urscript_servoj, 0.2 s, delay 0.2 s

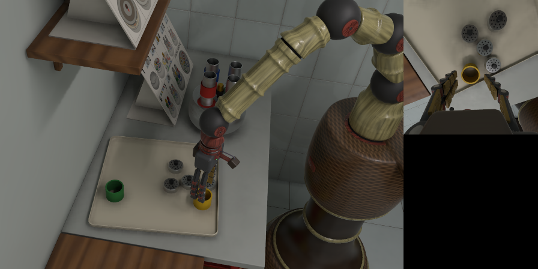R joints -15 27 32 78 0 43 51, 644 161 87, 0 0 -100, -60 -80 0, 72. Torso joints 251. Camera 883 1023 1168, -17 -70 -69, -98 15 9
servoj([-0.2550, 0.4746, 0.5519, 1.3605, 0.0009, 0.7499, 0.8982])
rq_move(116)
set_torso([0.251])

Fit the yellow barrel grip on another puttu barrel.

servoj([-0.2541, 0.4967, 0.5623, 1.3531, 0.0000, 0.7263, 0.8979])
rq_move(122)
